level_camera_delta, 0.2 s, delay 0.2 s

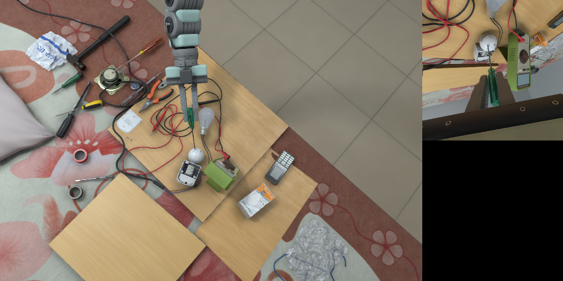R 35 845 368, 13 58 -81, 99 -14 6, 17. Base. Camera 1013, 10 94 33, 99 -11 0

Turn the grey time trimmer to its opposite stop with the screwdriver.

R502500501498492507485
